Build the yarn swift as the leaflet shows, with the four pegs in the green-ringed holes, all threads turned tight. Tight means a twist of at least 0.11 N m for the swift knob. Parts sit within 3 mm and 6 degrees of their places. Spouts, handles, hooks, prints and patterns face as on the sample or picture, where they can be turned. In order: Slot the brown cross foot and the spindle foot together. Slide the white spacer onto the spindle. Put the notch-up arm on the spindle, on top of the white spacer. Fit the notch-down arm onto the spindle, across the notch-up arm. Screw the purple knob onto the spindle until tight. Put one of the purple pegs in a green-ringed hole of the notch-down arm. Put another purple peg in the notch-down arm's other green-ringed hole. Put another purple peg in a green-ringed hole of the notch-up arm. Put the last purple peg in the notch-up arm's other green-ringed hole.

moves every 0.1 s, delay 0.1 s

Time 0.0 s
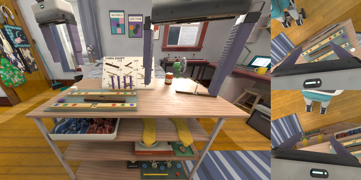C525 R525521300500600500409500540128e565478241 L436513341500600500409500541128e410481280

hold
R500498500 L500498500
R500493500e500493500 L500493500e500493500
R500486500e500484500 L500486500e499485500
R500479500e500480500 L500479500e500479500
R500475500e498479501 L500475500e503478501
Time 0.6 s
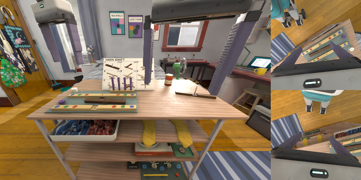C525 R525520300500600500409500541128e565480241 L436513341500600500409500541128e410482280

R500476500e498480501 L500476500e503478501
R500479500e500480500 L500479500e501480500
R500481500e500480500 L500481500e499480500
R500480500e500480500 L500480500e500480500
R500480500e500480500 L500480500e500480500
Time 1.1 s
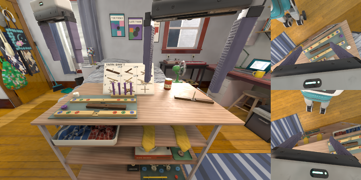C525 R525519300500600500409500540128e564480241 L436512341500600500409500541128e411482280

R500480500e500480500 L500480500e500480500
R500481500e500480500 L500481500e499480500
R500480500e500480500 L500481500e499480500
R500481500e501480500 L500481500e499480500
R500486500e503480499 L500485500e496481499
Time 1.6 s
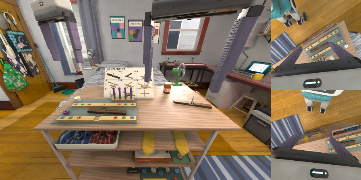C525 R525519300500600500409500540128e564480241 L436512341500600500409500541128e411482280

R500493500e503487499 L500492500e496488499
hold
hold
hold
hold
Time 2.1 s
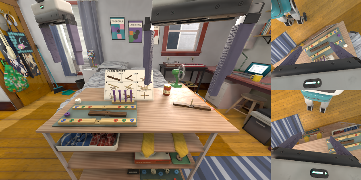C525 R525521300500600500409500541128e565478241 L436513341500600500409500541128e410481280

L500500500
B505500497
B516500488
B531499477
L503501504 B544499467
R503501503 B553498461
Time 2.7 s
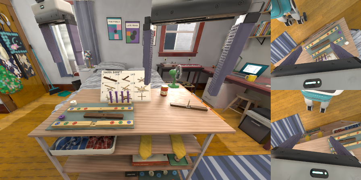C524 R525520300500600501409500540128e565479242 L436513341500600501409500541128e410481280

B556498458
R501500500 B554498460
B546499465
B535499474
B520499485
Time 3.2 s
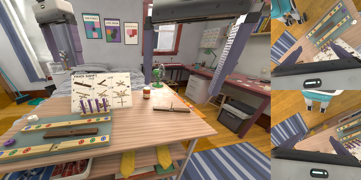C525 R525521300500600500409500541128e565478241 L436513341499600500409500541128e410481279

L498499496 B507499498
B505500512
L498499498 B513501529
R499501502 L499501503 B523501544
R500502504 B531501556
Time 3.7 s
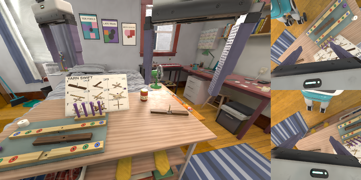C524 R525520300500600501409500540128e565479242 L436513341500600501409499541128e410481281

L499500501 B535502563
R499499500 B537502567
B536502566
B533502561
B527502552
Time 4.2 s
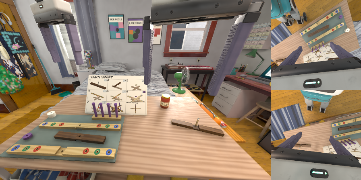C525 R525521300500600500409500540128e565478241 L435513341500600500409500541128e410481280

B520501539
B512500523
L501499499
L502499499
R501500499
